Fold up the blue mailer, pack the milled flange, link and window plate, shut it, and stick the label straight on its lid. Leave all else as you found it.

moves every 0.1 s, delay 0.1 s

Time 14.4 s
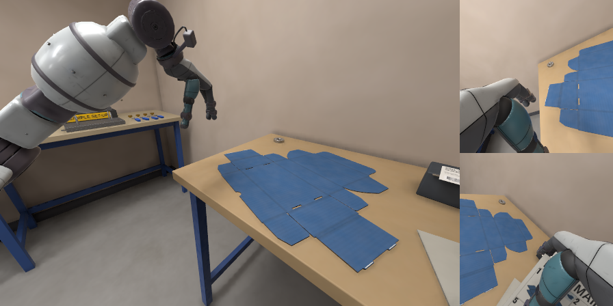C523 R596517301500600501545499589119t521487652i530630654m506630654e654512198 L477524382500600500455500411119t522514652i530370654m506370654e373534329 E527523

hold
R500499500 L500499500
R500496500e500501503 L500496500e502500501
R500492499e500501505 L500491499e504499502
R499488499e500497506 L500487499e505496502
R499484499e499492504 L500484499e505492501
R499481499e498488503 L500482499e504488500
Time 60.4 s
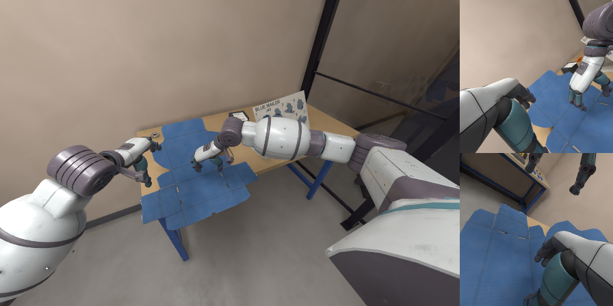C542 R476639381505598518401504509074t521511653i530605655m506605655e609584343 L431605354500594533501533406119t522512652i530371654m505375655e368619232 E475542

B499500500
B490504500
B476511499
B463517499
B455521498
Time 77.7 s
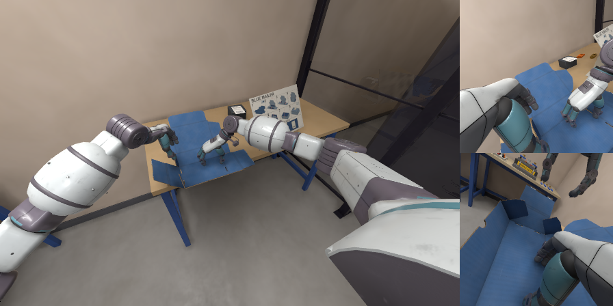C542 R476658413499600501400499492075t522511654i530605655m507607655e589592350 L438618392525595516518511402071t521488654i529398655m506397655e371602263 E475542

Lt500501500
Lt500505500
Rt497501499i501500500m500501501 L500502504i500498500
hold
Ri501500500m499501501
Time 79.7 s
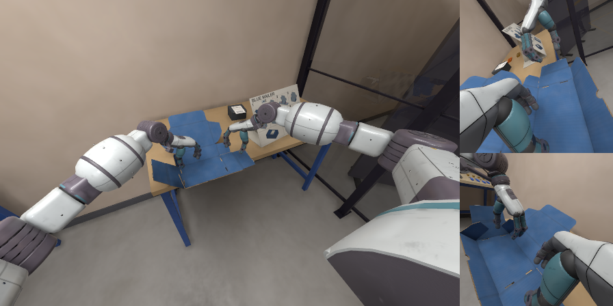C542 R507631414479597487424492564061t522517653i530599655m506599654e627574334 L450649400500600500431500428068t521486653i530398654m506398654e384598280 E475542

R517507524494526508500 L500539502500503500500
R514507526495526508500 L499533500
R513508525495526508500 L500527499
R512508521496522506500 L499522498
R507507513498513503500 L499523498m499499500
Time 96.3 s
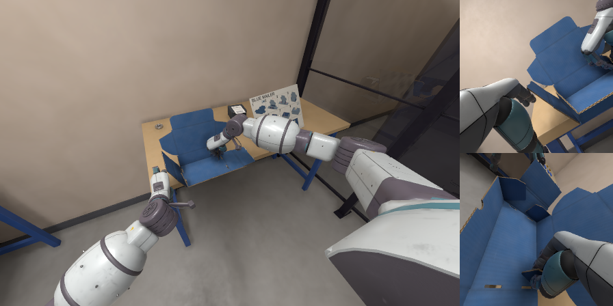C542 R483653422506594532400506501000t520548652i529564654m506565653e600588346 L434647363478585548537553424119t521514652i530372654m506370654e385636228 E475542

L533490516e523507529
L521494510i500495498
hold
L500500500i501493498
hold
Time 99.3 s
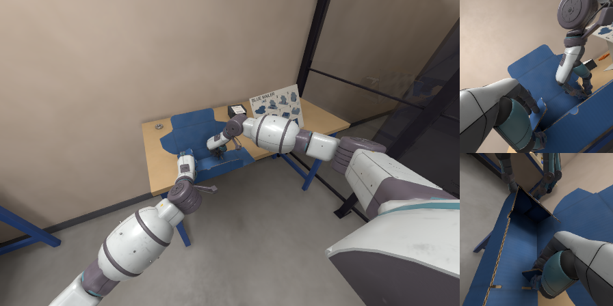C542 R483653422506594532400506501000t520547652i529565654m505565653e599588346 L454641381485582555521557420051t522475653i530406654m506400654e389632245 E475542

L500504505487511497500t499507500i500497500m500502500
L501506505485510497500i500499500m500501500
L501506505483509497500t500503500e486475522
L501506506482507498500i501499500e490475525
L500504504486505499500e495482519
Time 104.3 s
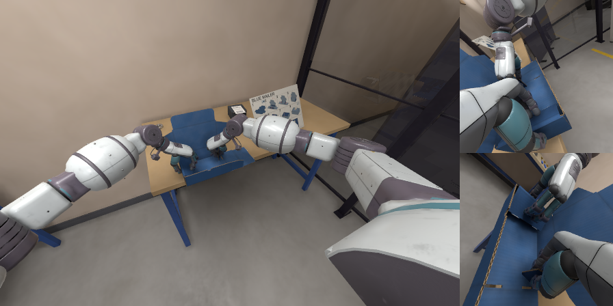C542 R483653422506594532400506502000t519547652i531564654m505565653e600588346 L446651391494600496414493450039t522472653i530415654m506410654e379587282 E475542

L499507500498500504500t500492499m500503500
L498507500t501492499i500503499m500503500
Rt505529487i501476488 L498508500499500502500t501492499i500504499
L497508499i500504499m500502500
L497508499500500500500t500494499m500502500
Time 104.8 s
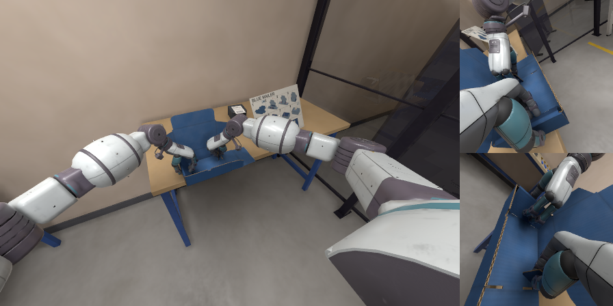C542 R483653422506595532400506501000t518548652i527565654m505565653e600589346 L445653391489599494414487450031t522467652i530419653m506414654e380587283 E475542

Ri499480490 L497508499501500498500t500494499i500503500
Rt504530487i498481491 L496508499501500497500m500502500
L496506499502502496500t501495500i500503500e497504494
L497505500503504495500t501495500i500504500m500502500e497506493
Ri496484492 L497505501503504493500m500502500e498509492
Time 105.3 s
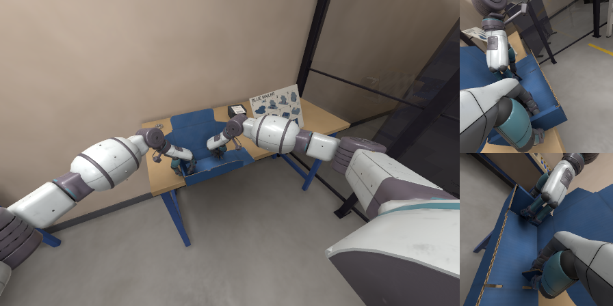C542 R483653422506594532400506501000t519547652i533564654m505565653e599588346 L443656390492600495413491451025t522464652i530421653m506417654e379589281 E475542

Ri496485493 L497507500503504493500t500494499i500506499m500503500
Ri497483492 Lt500493499
Ri499479490 L498505501501501499500m500502500
Ri498481491 L499505501i500506498
Lt500493498
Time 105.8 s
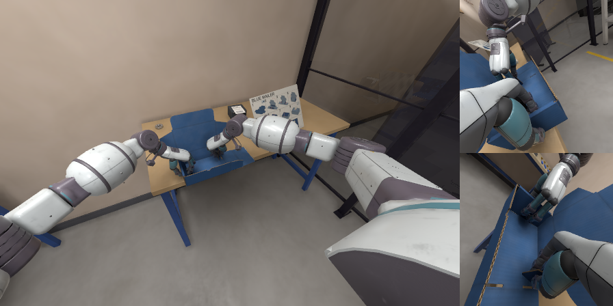C542 R483653422506595532400506501000t518548652i531564654m505565653e599589346 L443656391500600500410501456023t522464653i530422654m506419654e378592278 E475542

R499501501500500500500
hold
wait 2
R500501501500500500500
Rt506530487i497482491
hold
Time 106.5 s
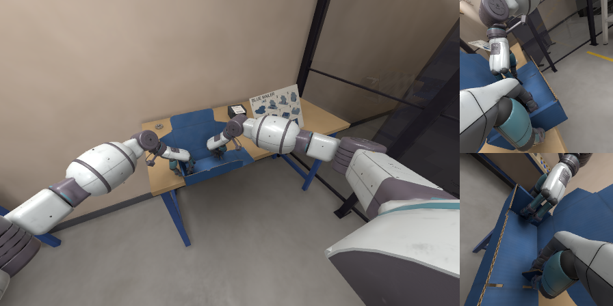C542 R483653422506594533400505502000t519547652i531564654m505566654e600589346 L443656391501600500410501456023t522464653i530422653m506420654e378592278 E475542

Ri499480490m502491495
Ri502476488
Rt505522492i503480491m501493497
R499501500t501508497i500494497m500498499
R499502499499500499500t499500500i498501500m499500500
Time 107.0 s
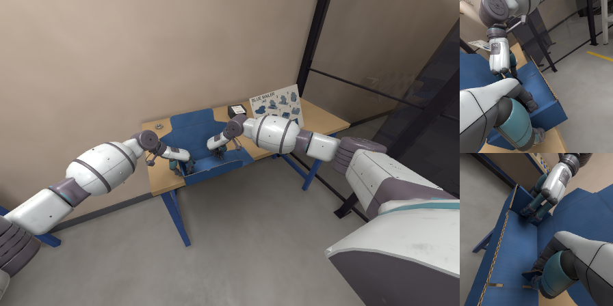C542 R483653422505594533400505502000t518546652i527564653m505566654e600589346 L443656391501600500410501456023t522464653i530422653m506420654e378592278 E475542

Ri499502500m499501500
Rt500500499m499501500
Rt500500499i499501500m500502500
R500501501t501498500i499503500m500503500
Rt502494500i500510500m500509500
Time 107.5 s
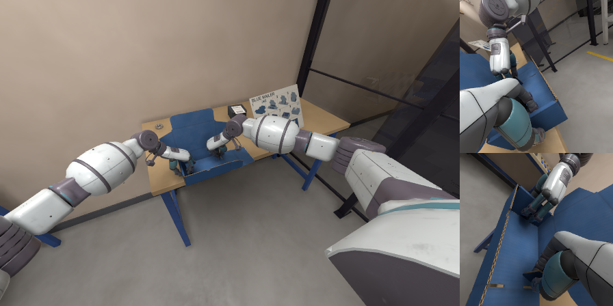C542 R483653422506595532400506502003t517544652i525567653m504568654e599589346 L443656391501600500410501456023t522464653i530422653m506420654e378592278 E475542

Rt503489501i502513501m501512501
Rt503488501i502514501m501513501
Rt502491501i503509501m501509500
hold
Ri502502500
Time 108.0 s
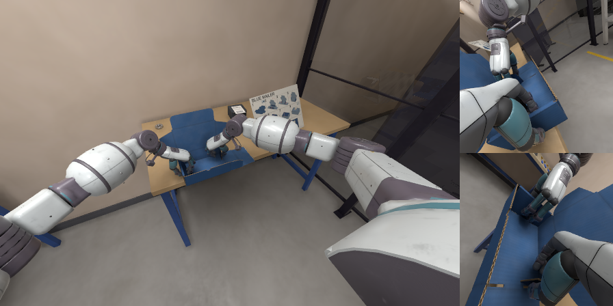C542 R483653422506595532400506502033t521531653i528583655m505584654e599589346 L443656391501600500410501456023t522464653i530422653m506420654e378592278 E475542

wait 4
R500500500
hold
R500499501
R500497501499499501500
R501486500498497504500
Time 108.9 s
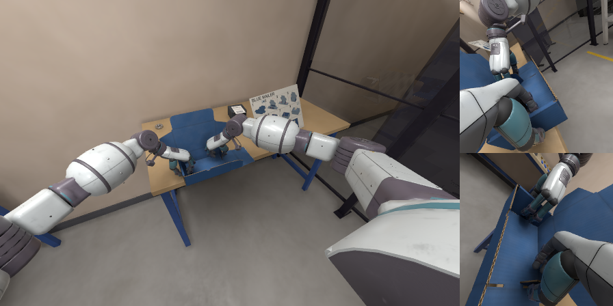C542 R483652422506595532400506501034t521530653i529584654m505584654e599588346 L443656391501600500410501456023t522464653i530422653m506420654e378592278 E475542

R502474498496496508500
R503464497495494512500
R502464497493493512500t501498500i500503500m500503500 Lm500502499
R498476498490495506500t501494500i500506500m500506500
R491491498487497498500t500491500i500509500m500509500
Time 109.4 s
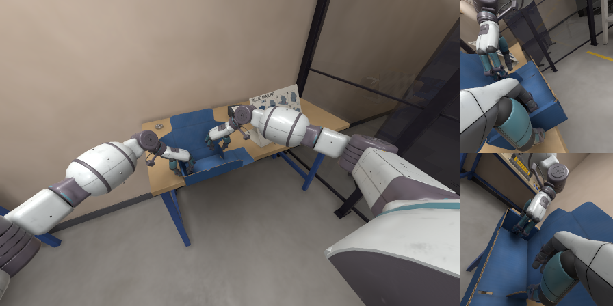C542 R483637420488596524401490492036t521529653i529586654m505586654e604586345 L442656391500600501410501456022t522464653i530422653m506420654e378592278 E475542

R486503497486498493500t500489500i500511500m500511500
R485508498486499491500t500491500i500509500m500509500
R488517498489500492500t500495500
R493525499493500495500e481503506
R498533499
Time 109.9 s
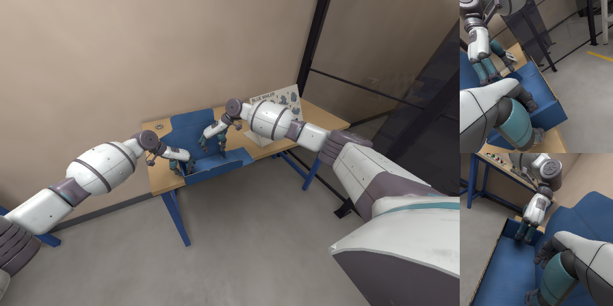C542 R478641418499600501400499491061t521517653i529598654m505599654e591586351 L443656391501600500410501456022t522464652i530422653m506420653e378592278 E475542

R500535500
R500535500
R500532500
R500527500
R500521500
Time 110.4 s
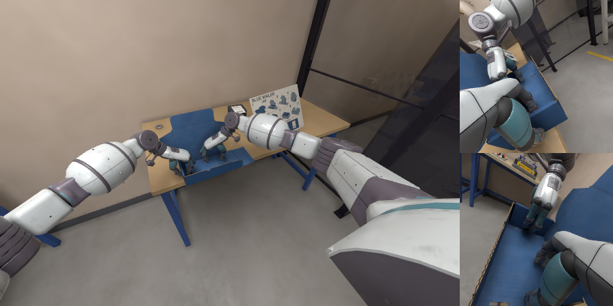C542 R477658418499600500400499491063t522515653i530598654m505599654e586593350 L443656391500600501410501456022t522464652i530422653m506420653e378592278 E475542

R501520500500500499500
Rt500502501i500502501m501501501
Rt500503501
hold
Rt500504500i500503501 Lt502490498i499508498m500502499
Ri500504501 L497503501500500498500t503479494i499515496m500506498
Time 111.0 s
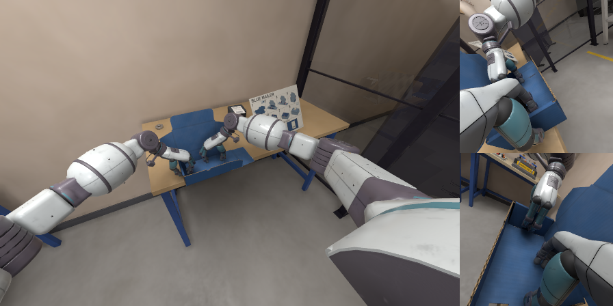C542 R477658419500600500400500491063t521515653i530597654m506598654e584593351 L442657392501600501410501456022t521463652i530422653m506420653e378593280 E475542

Rt500504500m500502501 L495503500502500496500t505469489i500521493m500509497
Rt500505500 L494503500503500495500
Ri500504500 L494502500502500495500t505470489i500523492m500510496
L495502500503500493500t505473490
Rt500505500i500505500 L496501500504501491500t505474491i499521492m500509497
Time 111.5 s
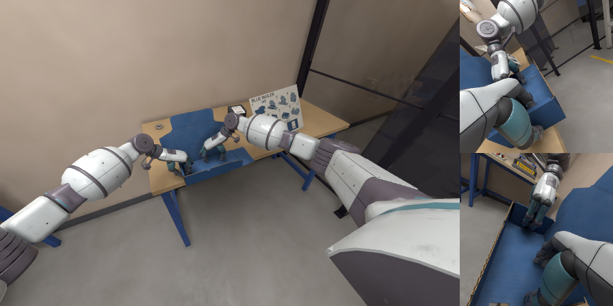C542 R477658419499600500400499491063t521515653i530598654m506599654e585593351 L441657391509600504411510455007t521455651i530429652m506426651e376597274 E475542

L498500501505501489500t505476491i499517493m500504500
Rt500506500i500505501 L498501501505500491500i499519492m500506499
Ri500505501 L499501502501500498500
Rt500506500 L501501503497500506500t505476490i500522491m501509497
Rt500506500i500506501m500502501 L502501504494500511500
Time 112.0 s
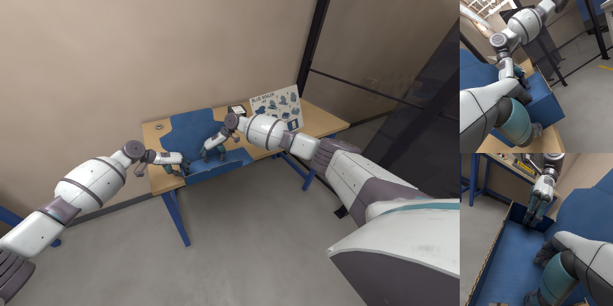C541 R477658419499600500400499491063t521516653i530598655m506599654e585593351 L440657390519598510412521457004t521452651i529429653m506428652e376600271 E475542

Rt500506500 L501502504494500511500e500480515
Rt500507500 L500502503496500507500
Lt505474490
hold
Ri500505500m499500501
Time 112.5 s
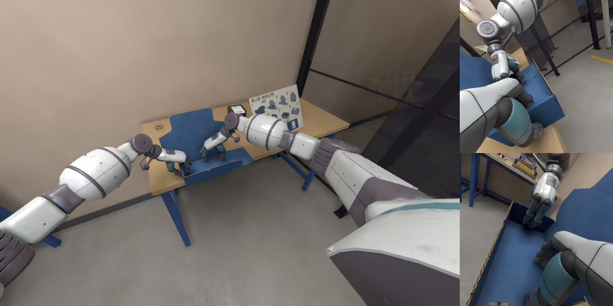C542 R477658419499600500400499491063t522517653i530599655m506600655e585593351 L440657390507600504411508456004t521453651i530430653m507429652e376595275 E475542

Rt499506500 L498503502499500501500
L499505502498500504500
L500507503496500508500
L500508503495500510500m500509496
L500510503494500510500
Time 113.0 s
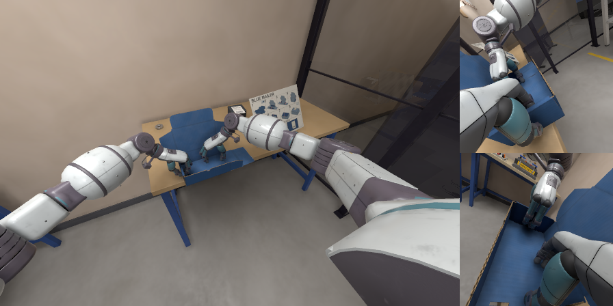C541 R477658419499600500400499491063t521516653i530599655m506600654e585593351 L440657391499600500410500455003t521454652i530431653m507429652e377591279 E475542

Rm500500501 L499512503494500510500
L498513502494500510500
Rm500499501 L497513502496500507500
Lt504470487i499518493m500505498
hold
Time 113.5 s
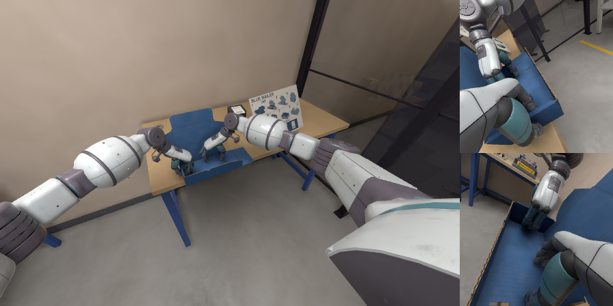C541 R477658419499600500400499491063t521517653i530599655m506600655e584593351 L441657391486599493412484456003t521455652i530432652m506430651e380587285 E475542

Rt500506499
L498504504499500500500
hold
Rt500507500 L498504504500500500500
Ri501506500m500499501
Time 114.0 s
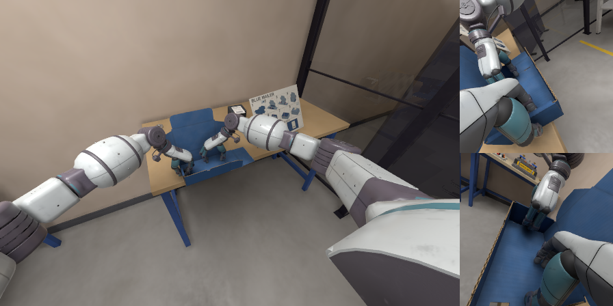C542 R477658419499600500400499491063t521516653i530599654m506600654e585593351 L441657391486599493412484456004t521455652i528431653m506430651e380587285 E475542

L499503503
Rm500498501 L499503503499500500500
Rt500508500i500504501
hold
Ri500503501m499499501 L499502503
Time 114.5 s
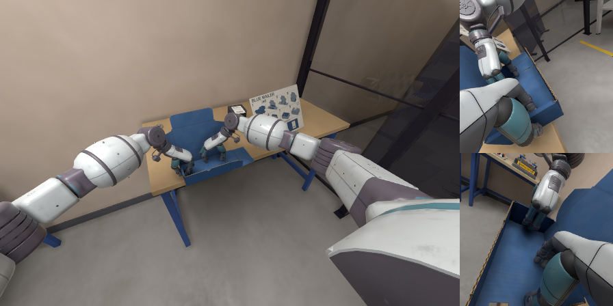C542 R477658418499600501400499491064t522516653i530601655m506599655e585593351 L441657390486599493412484456004t520454652i528431653m506430652e380587284 E475542

hold
Rt499508500i499503500
Ri499502500
hold
L499505502500500500500t503483494i501510496m500503499
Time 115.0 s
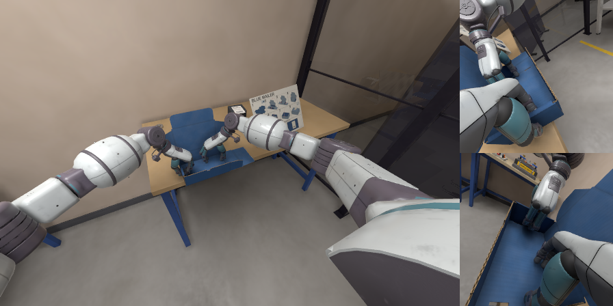C542 R477658418499600500400499491063t522517653i530601655m506599655e585593351 L441657390486599493412484456004t520455652i528431653m506429652e380587284 E475542

Ri500501500 L497510501500500499500t500498500i500501500m500501500
L496513500501500498500t500501500i500499500m500499500
L496513500501500498500
Rm500499500 L496510501501500497500t500500499i500499500m500499500
Ri500501500 L496505503501500497500t500501500m500499500
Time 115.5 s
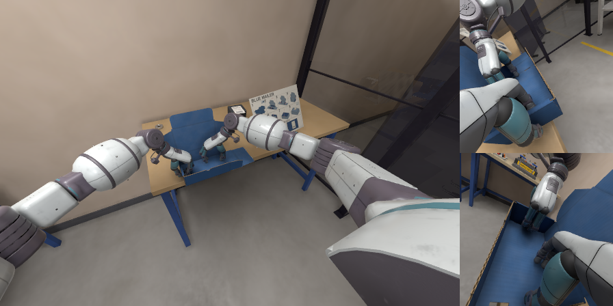C542 R477658419499600500400499491063t521517653i530601655m505599655e585593351 L441659390489599495411488456008t520456652i528428654m506428652e380589283 E475542

Ri500499500 L497504502501500497500t500505500i499496500m500496500
L497504502501500497500t500507501i500494500m500493501
Rt499508499 L498504502500500497500t501506501i501493500m500491502
Rm500500501 Li501494501
Ri500499500 L500503503i502496501m500499501
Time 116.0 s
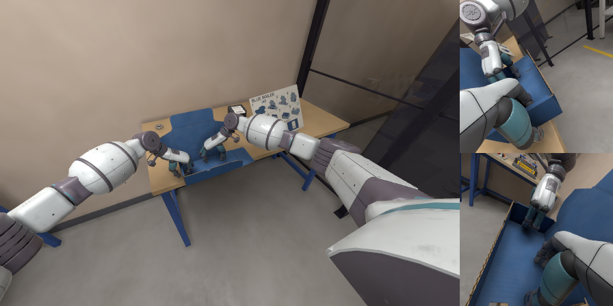C542 R477658419500600500400500491063t521516653i530600654m505599654e585593351 L440659390495600497411494456022t521463653i528421654m506419654e379592280 E475542

Ri500499500 Lm500502500
Ri500498500 Lm500503500
hold
Rm501500501
L499505503i501500500
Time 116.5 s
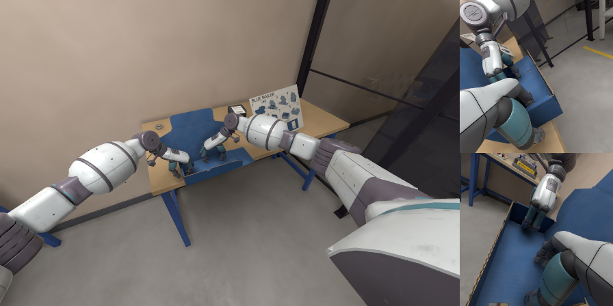C542 R477658419499600500400499491063t521516653i530600654m506599654e585593351 L440659391495600497411494456023t521463653i530419654m506420654e379592280 E475542

Ri500497501m501501501 L499506504
Rm500501501
Li500500501
Ri499497500 L498506502
Rt500508500 Li499499501
Ri499496500 L498506502500500500500t500498500i499502500m500502500
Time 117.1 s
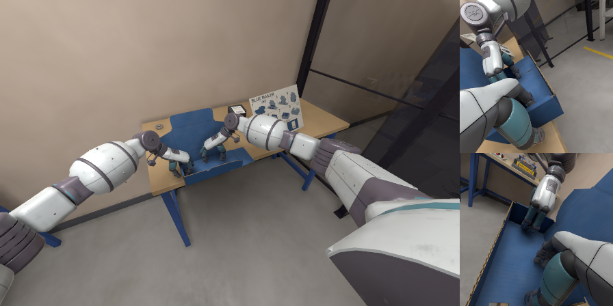C542 R477658419499600500400499491062t521517653i530600655m506599655e585593351 L440659391495600497411494456022t521463653i531421655m506421654e379592281 E475542

L498505502500500499500t500495500i499505500m500504500
L498503503500500499500i500506500m500504500
L499502503501501499500t500496500i500506499m500504500
Rm501502501 L500501503501501499500t500496500i500507499m500504500
Ri500496500 L500499502501500498500t500496500i500501500m500504500
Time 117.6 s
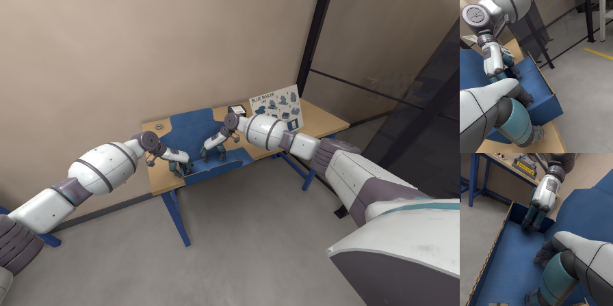C542 R477658418499600500400499491062t521517653i530600655m506599655e585593351 L440659391497600499410497456012t521458653i530426655m506425654e379593279 E475542

L500499502t500496500m500505500
Ri499495500 L499500502500500498500t500500499i500501500m499500500
L499500502500500498500t501490496i500508497m500503498
Ri499495499 Lt503477491i499516494m501507496
Rm500503500 L500502503t504466485i499523490m501512494
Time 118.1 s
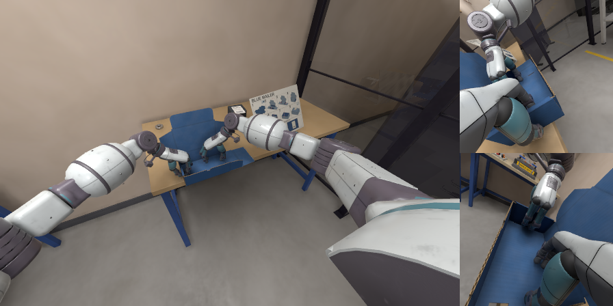C542 R477658418499600500400499491062t521517653i530600655m506599655e585593351 L440657391500600500410500456007t521456653i530429654m505428654e378593278 E475542

Lt504468486
Li499521491
R502513499t500506500m500498501 Lm501510495
R503495498500501500500t500507499m500499500
R503475496500503500500t501515499i501491500m500496500 L499502503
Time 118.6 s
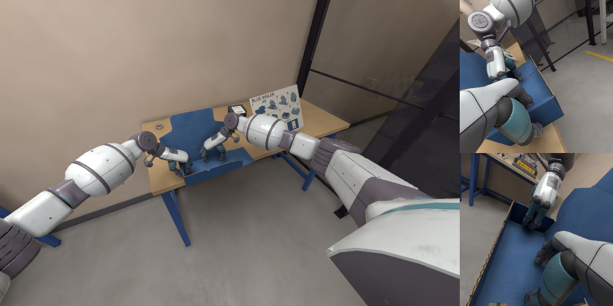C542 R477658418500600500400500491060t521518653i529598654m506599654e586593351 L441657390500600500410500456003t521454652i528430654m506429654e378593278 E475542

R503456495500505500500t500498500i501500501m500498500
R504451493499507500500t500495501e518478502
R503460492499507500500
R502481495
Rt500499500
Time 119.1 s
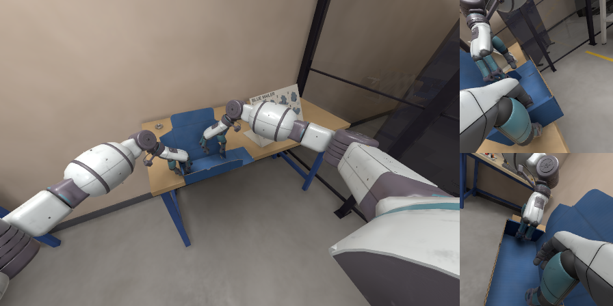C542 R479636414500600501400500502055t521520653i530596655m506596654e595583350 L441656390500600500410500456003t520453652i527430654m506429654e378593278 E475542

hold
L500504499
hold
hold
hold
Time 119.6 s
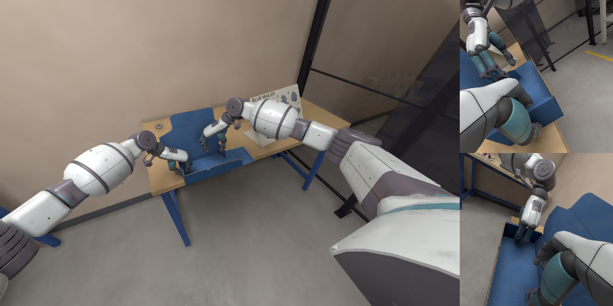C542 R479636414500600500400500502056t521520653i530596655m506596654e595584350 L441657390500600500410500456003t520453652i527430654m506429654e378593277 E475542

hold
hold
R500500500 L500500500
hold
hold
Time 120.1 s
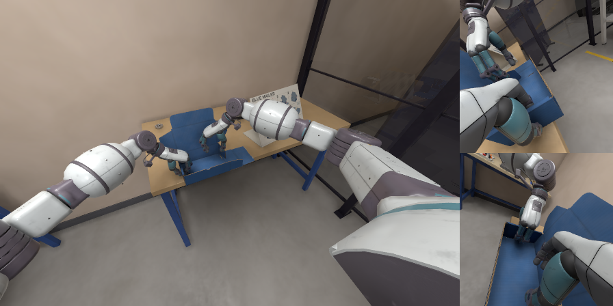C542 R479636414500600500400500502056t521520653i530596655m506596654e595584350 L441657390500600500410500456003t520453652i527430654m506429654e378593277 E475542

hold
hold
R510489494501512501500 L496502493
R521478487501524502500 L492502486500499500500
R528479483501527502500 L491501482
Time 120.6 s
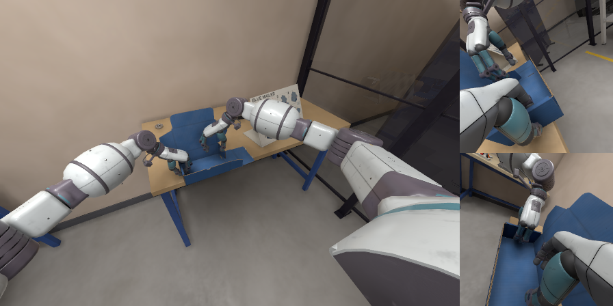C542 R482633412500600501401500513056t521520653i530596655m506596654e604581346 L439657387500600499410500456003t520453652i527430654m506429654e376593273 E475542

R527491483501525502500 L492501483t504477491i501517493m500508496
R526498486501524503500 L494501490t501492498i501506498m500503499
R525500488501524503500 L497502498500500500500t500501500i500499500m500499500
R525499488501524502500
R524499487501522502500 Li499499500m500499500
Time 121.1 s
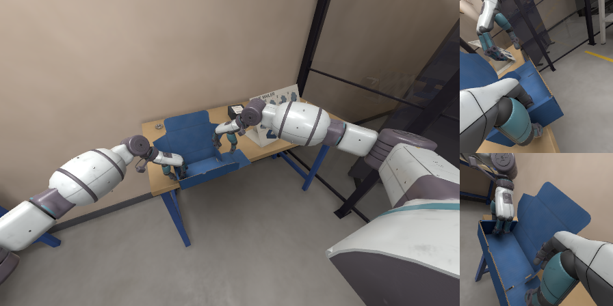C542 R495628406496600504415495553056t521520653i530596655m506596654e620577338 L436657383500600500411500455006t520455652i528429654m506428654e372594270 E475542

R515498491500514501500 Lt500500499m500499500
R505500497500505500500 Lt500502500i500497500m500497500
R499502501500501500500 Lt501507500i501492500m500493500
Lt501511501i501487500m500490500
Lt501513501i502488500m500489500
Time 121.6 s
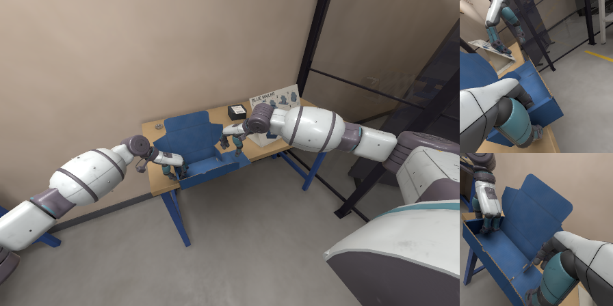C542 R501628402494600505429492570056t521520653i530596655m506596654e627575333 L436657383500600500411500455017t521460652i528423654m506423654e372594270 E475542

hold
L500500499
R501500498 L500500499
R501500497 L500499498
R501499497 L500498498
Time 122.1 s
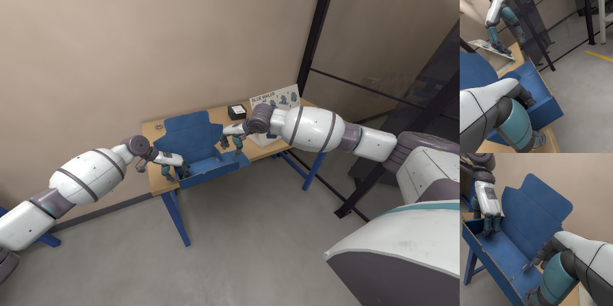C542 R501628402495600505429492570056t521520653i530596655m506596654e628575333 L436657383500600500411500455037t521471653i529413654m506413654e372594270 E475542

R501499498 L500498498
Li501500500
hold
hold
L502502502500497501500t500502500i500498500m500498500
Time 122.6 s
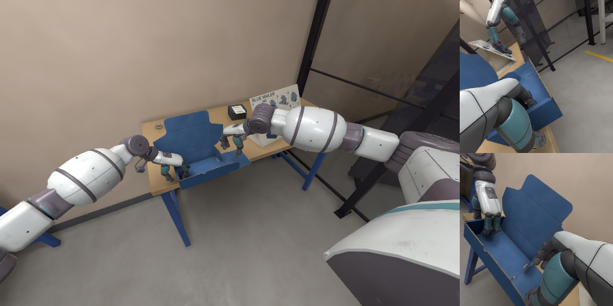C542 R501627401495600505429492570056t521520653i530596655m506596654e628575333 L436656382500600500411500455038t521471653i530413654m506413654e371593269 E475542

L503502504499495501500t500505500i500495500m500494500
L504502505499494501500t500508500i500492500m500491500
L504502506499494502500t500510500i500490500m500490500
L504503505499494502500
L504502505500494502500
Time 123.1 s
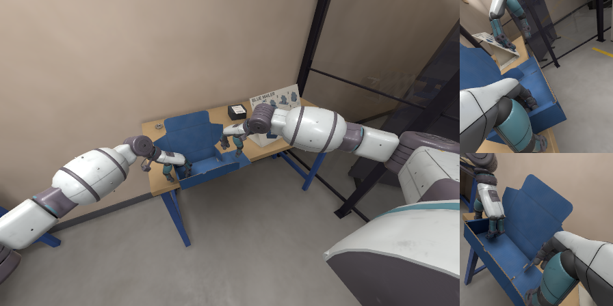C542 R501627401495600505429492570056t521520653i530596655m506596654e628575333 L438657385497600498416497446059t521481653i530402654m506402654e373593271 E475542

L504503505500494501500
L504502505499494501500e502496505
L503503505499494502500
L503503506500494502500
L503513505499496501500
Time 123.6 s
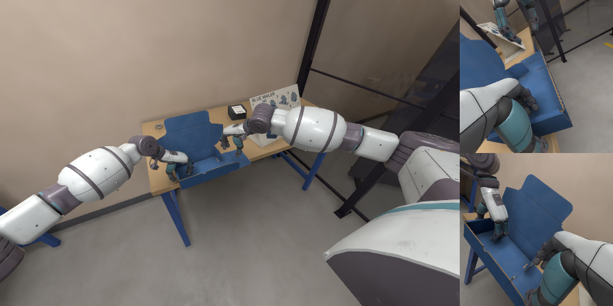C542 R501627401495600505429492570056t521520653i530596655m506596654e628575333 L440658388495600496423494437061t521483653i530402654m506401654e374592274 E475542

L500519504
L498520502499499501500i499496501m500499501
L497520500499499502500i499493502m500497502
Lt501500500i498491502m500496502
Lt501500500i498489502m500495502
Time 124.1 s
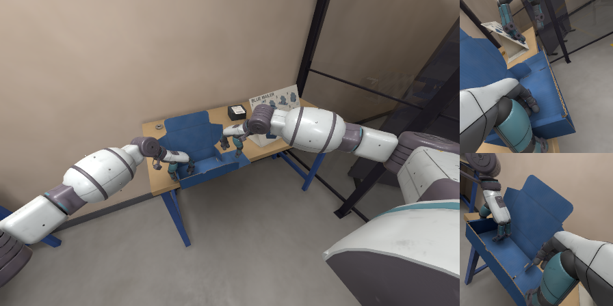C542 R501628402495600505429492570056t521520653i530596655m506596654e627575334 L441659390498600498424497436057t521483653i531408653m506404653e375594275 E475542

R500501504500502500500 Li498487502m500494502
R503509507500511500500 Li498486502m500493502
R506519510500520499500e497508500 Li498485502m501493502
R507527510500522499500 L497519501i498484502m501493502
R505530510500519500500 Li498483502m501492502
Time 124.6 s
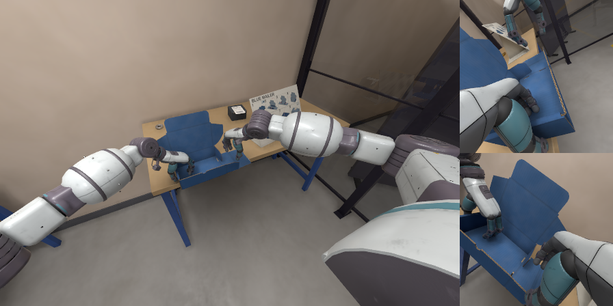C541 R503633404496600506443493582056t521520653i530596655m506596654e627577334 L440659390499600498423498436059t521483653i530406654m506403654e375594275 E475542

R501537508500512500500 Li498482501m500493502
R497538511 Li497482501m500493502
R490527521 Li497481501
R483511530t500499500i500501500m500501500 Li497480501
R476502528t500497500i500503500m500503500e475507516 Li497479500m500494502
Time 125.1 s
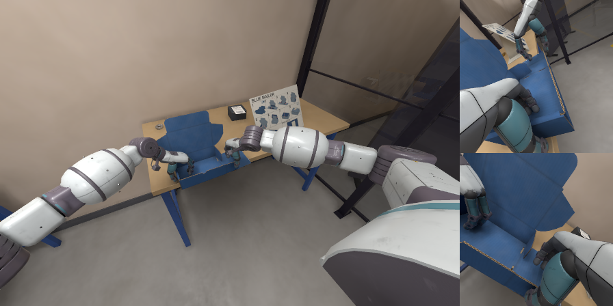C541 R502649410497600506456494589056t521519653i530596655m506596654e621587334 L440659390499600498423498436060t522483653i530405655m506401654e374594275 E475542

R474502520t500497500 Li498479500
R471501507
R469500498t502499500i500502500m500502500
R470501494t503496500i500505500m500505500 Li500482499m500497501
R474501494t505491500i500510500m500508500 Lm500498501
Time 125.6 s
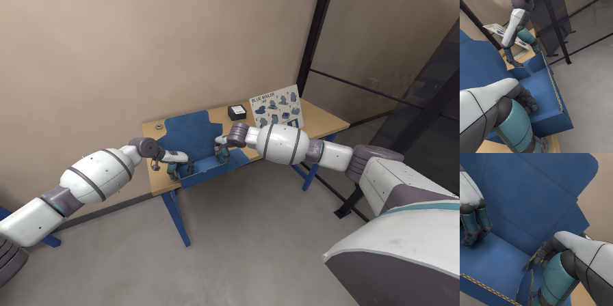C541 R487648413497600506455493589065t517515653i530600655m506601654e607592341 L440659390499600499423498436064t522483653i529401655m506398655e374594274 E475542

R481502495t506487500i500514499m500510500 Li500483499
R489502497t505482499i500516499m500510500 Lm500499501
R494502500t503485499i500514499m500507500 Li500483500
R495502500t503487499i500509499m500504500 Li501484500m499500501
R495502499 Li501485500m499500501
